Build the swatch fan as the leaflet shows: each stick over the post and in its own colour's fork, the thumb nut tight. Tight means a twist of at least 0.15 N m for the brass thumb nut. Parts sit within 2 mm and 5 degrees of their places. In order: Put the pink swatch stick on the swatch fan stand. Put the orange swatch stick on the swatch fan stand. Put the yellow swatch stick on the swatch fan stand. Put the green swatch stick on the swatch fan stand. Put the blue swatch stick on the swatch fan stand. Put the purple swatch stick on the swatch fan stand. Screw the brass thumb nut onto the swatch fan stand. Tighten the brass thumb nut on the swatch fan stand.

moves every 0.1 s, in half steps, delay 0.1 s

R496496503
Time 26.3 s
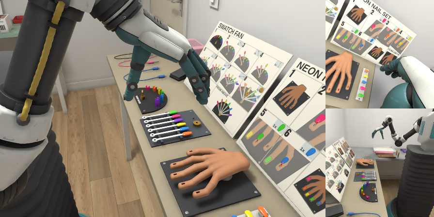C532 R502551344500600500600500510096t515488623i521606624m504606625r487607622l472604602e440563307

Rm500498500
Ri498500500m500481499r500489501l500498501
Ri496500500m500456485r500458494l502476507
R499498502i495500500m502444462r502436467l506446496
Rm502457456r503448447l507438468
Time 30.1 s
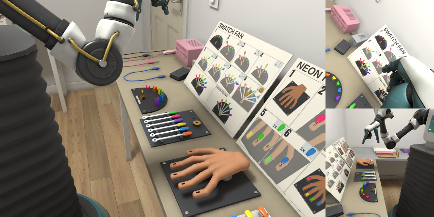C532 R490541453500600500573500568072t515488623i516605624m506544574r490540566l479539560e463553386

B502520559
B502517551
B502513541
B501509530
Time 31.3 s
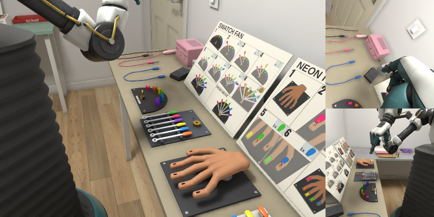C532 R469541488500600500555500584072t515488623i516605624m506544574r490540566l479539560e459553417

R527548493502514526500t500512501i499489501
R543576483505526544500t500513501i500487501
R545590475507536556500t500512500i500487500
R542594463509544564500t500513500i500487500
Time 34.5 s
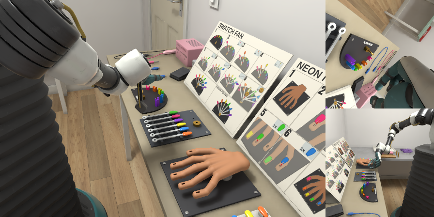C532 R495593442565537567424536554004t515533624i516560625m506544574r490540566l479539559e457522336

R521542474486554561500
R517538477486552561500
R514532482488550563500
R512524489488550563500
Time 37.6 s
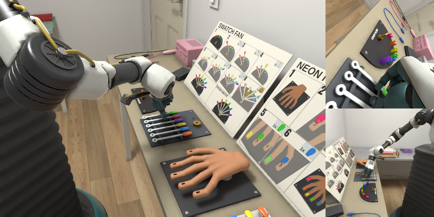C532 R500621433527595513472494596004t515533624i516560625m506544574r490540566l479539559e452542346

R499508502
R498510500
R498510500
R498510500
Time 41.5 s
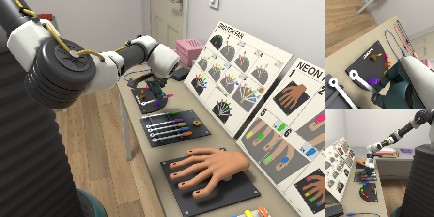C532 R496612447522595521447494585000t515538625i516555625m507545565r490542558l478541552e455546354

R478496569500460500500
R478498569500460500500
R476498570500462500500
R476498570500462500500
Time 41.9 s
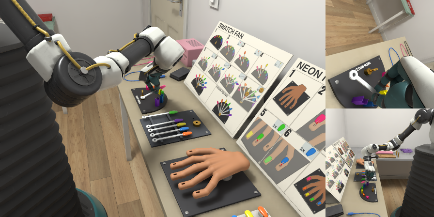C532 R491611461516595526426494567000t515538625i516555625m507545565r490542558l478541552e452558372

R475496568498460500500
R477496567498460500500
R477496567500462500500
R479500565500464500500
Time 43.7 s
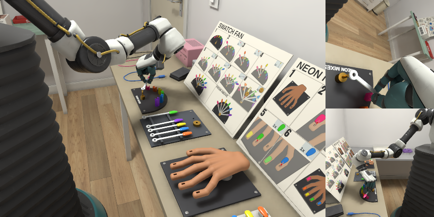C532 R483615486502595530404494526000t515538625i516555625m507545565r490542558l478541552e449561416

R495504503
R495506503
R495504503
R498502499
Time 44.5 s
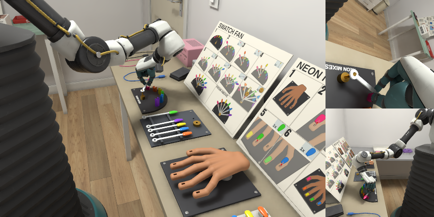C532 R483617486502595530404493527000t515538625i516556625m507545565r490542558l478541552e448561416

hold
hold
hold
hold
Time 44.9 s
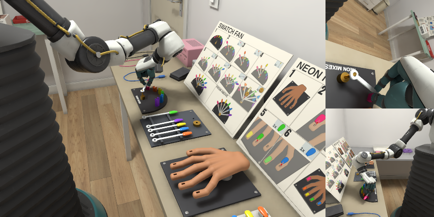C532 R483618486502595530404493527000t515538625i516556625m507545565r490542558l478541552e448561417

R498496499
hold
R497496497
hold
hold
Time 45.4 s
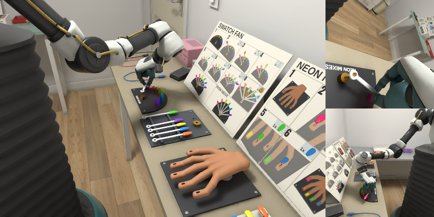C532 R483618486502595530404493527000t515538625i516556625m507545565r490542558l478541552e448561416

hold
R498502500500502498500
R498508500
R498514500
R498514500
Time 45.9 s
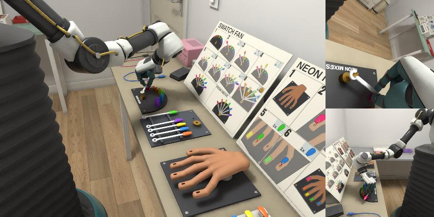C532 R483619486503595530404494527000t515538625i516556625m507545565r490542558l478541552e448561416

R498512500
R498510499
R498506500
R499504502
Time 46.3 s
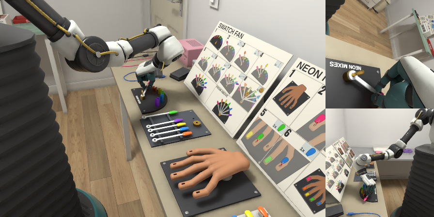C532 R483622486503595530404494528000t515538625i516556625m507545565r490542558l478541552e448561417

hold
hold
hold
R496498499
R496500499
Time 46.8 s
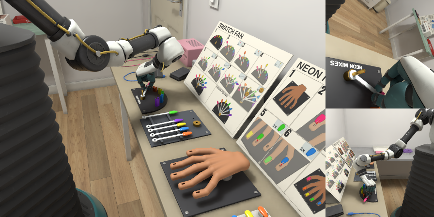C532 R483623486503595530404494527000t515538625i516556625m507545565r490542558l478541552e448561418

R495500497
R495498495
R497498495
R497498495t502506498i501495498
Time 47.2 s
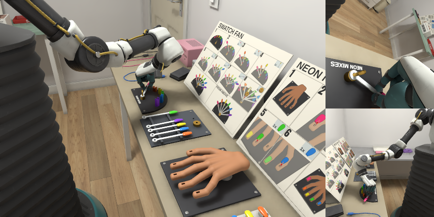C532 R483623486503595530404494527000t514538625i516556625m507545565r490542558l478541552e447561418

Rt500502499i500498499
R498498499t500499500i500501500
R498496500t500497500i499503500
R497492503t501496500i500504500
R497486503
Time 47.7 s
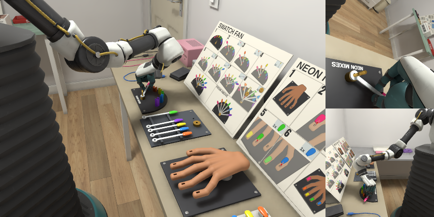C532 R483623485503595530404494528000t514536624i516558625m507545565r490542558l478541552e447561417

R499482502t501497500i500501500m500500502r500500502l500500502
R498474500l500499504
R499464496500502500500m500498505r501497504l500499503
R502454483499506502500m500499504r501497504
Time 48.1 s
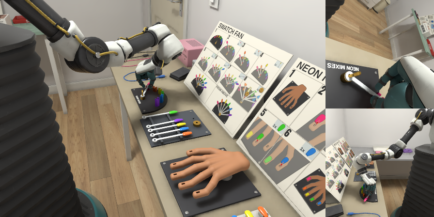C532 R483619486503595530404494528004t515533624i516560625m507545567r490542560l478541555e448561417

R510450465497514503500r500498504l500500502
R521460435495524505500m500500502
R530474410494534508500m500500502r500501503l501499504
R535488397492538510500m500500502r500501501
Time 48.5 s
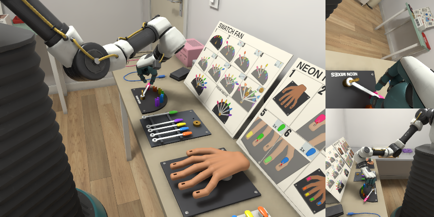C532 R486612477504596527408493539004t515533624i516560625m507544571r490539564l478540557e450563407

R534494395492538510500i500501500m500500502r500501501
R534496395492538508500m500500502r500501501
R535496397492540508500
R535496397492540508500m499500501
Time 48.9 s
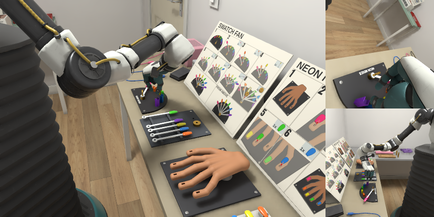C532 R493611456504598521422490562004t515533624i516561625m507543573r490540566l479539560e456558381

R535498397492540508500
R537498396492538508500
R537498396492538510500
R537496396492540510500
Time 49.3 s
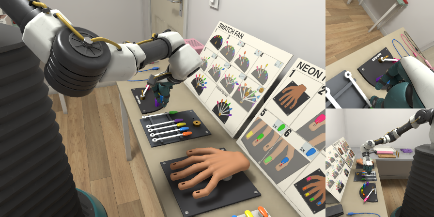C532 R500611435503599514442490581004t515533624i516561625m506544574r490541566l479539560e462542358

R537498396490540509500
R534506403491538506500
R531516414491534506500
R521528441495524505500
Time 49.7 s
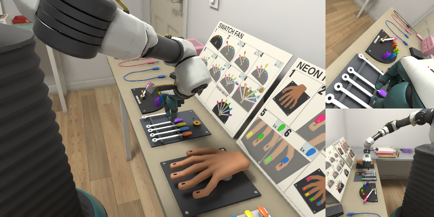C532 R507612415500600508466493594004t515533624i516561625m506544574r490541566l479539560e468520347

R509532469
R500522492500504502500
R498506500
R499498502498500500500
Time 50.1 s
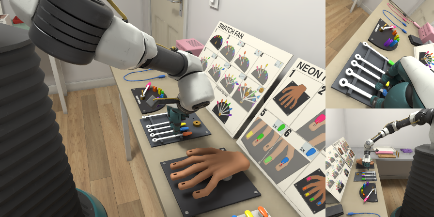C532 R509618408498600507475493596004t515533624i516561625m506544574r490541566l479539560e467522347

hold
hold
R498496500
R498502500
R498514500
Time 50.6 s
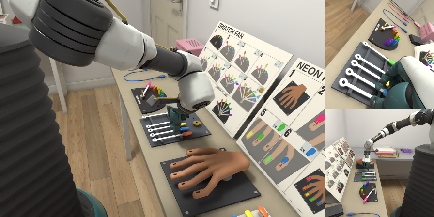C532 R509618408498600506474494596004t515533624i516561625m506544574r490541566l479539560e467523347

R498522500
R496524501
R498520500
R497514503
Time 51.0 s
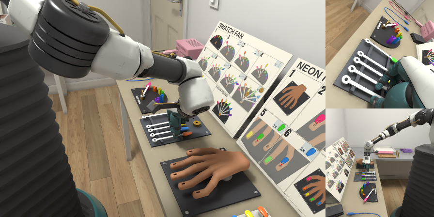C532 R509622408498600506474494596004t515533624i516561625m506544574r490541566l479539560e464529348

R498506500
hold
hold
hold
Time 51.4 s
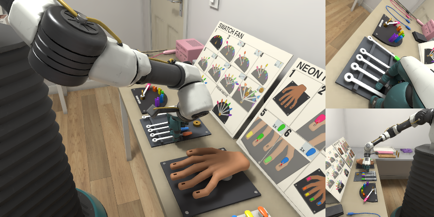C532 R509624408498600506474494596004t515533624i516561625m506544574r490541566l479539560e463532348

hold
R499496502
R499496504
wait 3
Rt500505500i500496500
hold
Rt500505500i500495500
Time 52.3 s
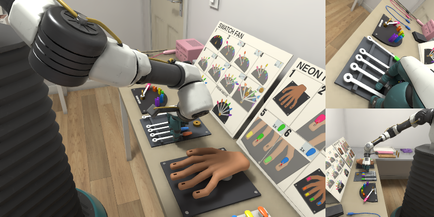C532 R509624408498600506474494596003t515534624i516560625m506544574r490541566l479539560e463532349

Rt500505500i500495500
Rt500501500i500499500
Rt501505498i501495498m500500499r500500499l500500499
Rt501507497i501493497m501500497r500500497l500500497
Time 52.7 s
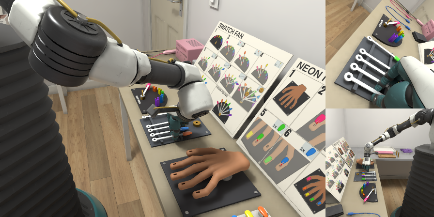C532 R509624408498600506474494596000t515537625i516557626m506543574r490541566l479539560e463532349

Rt501509497i502492497
Ri501492498m500500497r500500497
Rm500500497r500500497l501501498
Rm500500497l501501498
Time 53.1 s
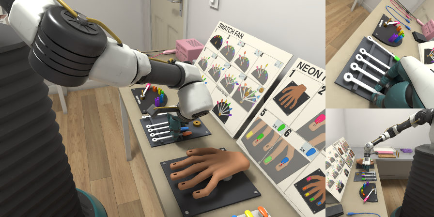C532 R509624408498600506474494596000t515538624i516556625m507544571r490540563l479539557e463532349

Rt500507498m500500497r500500497l501501498
Rm500500497r500500497l500500498
R498494500
R498480500t501508498m500501497r499501498l500500498
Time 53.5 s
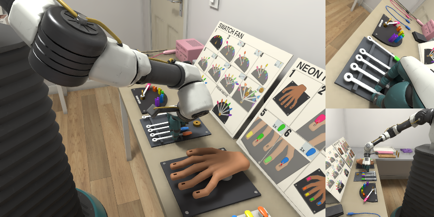C532 R509624408498600506474494596000t515538624i516556626m506544567r491540560l479540554e463532349

R497464505
R494444526500494498500
R486436551500488500500
R476444580500480500500
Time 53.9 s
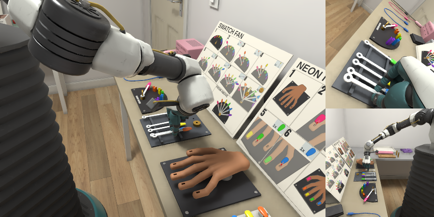C532 R509618410498600506473494596000t515538625i516556626m506545564r490541558l479540553e466525347

R471464602500476500500
R466484615500474500500
R467492617500474500500
R467496617500472500500
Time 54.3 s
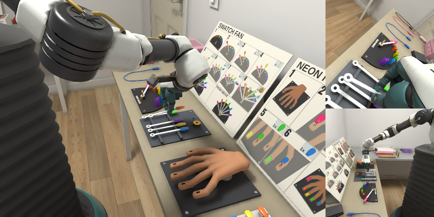C532 R504611428497600506459494591000t515538625i516556626m506545564r490541558l479540553e465534353

R467498617500472500500
R466498615500472500500
R466498615500472500500
R468498615500472498500
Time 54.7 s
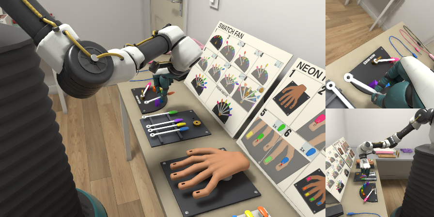C532 R498611451496600505443493582000t515538625i516556626m506545564r490541558l479540553e459555377

R466498615500474498500
R466498607500474500500
R470500598500476500500
R478510569500482498500
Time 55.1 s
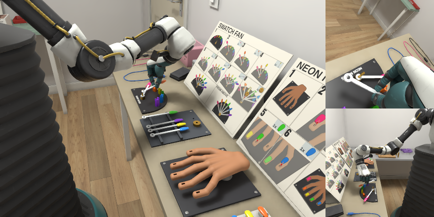C532 R492611473495600504429493570000t515538625i516556626m506545564r490541558l479540553e454560405

R485518541500490498500
R493514514
hold
hold
